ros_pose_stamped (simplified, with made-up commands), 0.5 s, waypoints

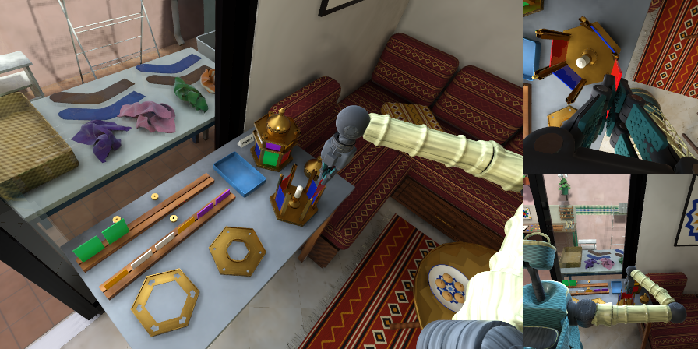R 530 -523 256, 0 0 -100, -99 -12 0, 2. Base. Camera 278 83 948, 42 -48 -77, -63 -76 13
pose: {position: {x: 0.5298, y: -0.5230, z: 0.2556}, orientation: {x: 0.749, y: -0.663, z: 0.000, w: 0.001}}
gripper: {position: 0.0020}
base: {forward: 0.0000, left: 0.0000, turn_left: 0.000}

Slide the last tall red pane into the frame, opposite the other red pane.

pose: {position: {x: 0.5294, y: -0.5235, z: 0.2438}, orientation: {x: 0.749, y: -0.663, z: 0.000, w: 0.001}}
gripper: {position: 0.0000}
